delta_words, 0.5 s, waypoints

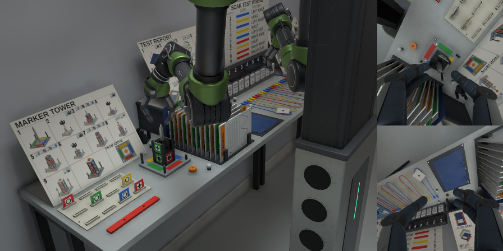R 328 453 1498, -16 95 27, -86 0 -50, 50, tips 0 -34 145, 12 33 146, -12 33 146. L -138 532 1199, -3 100 -4, -98 -2 18, 41, tips 0 30 145, 12 -29 147, -12 -29 146. Base. Camera 715, -3 43 90, 100 6 0

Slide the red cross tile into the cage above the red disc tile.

R left 1 up 1 near 1 tipaway 0 close 1t500500500i500500500m500500500 L left 50 down 60 near 120 tipaway 12 ccw 32 tipleft 2 open 1t500501500i500500500m500500500 B500499500
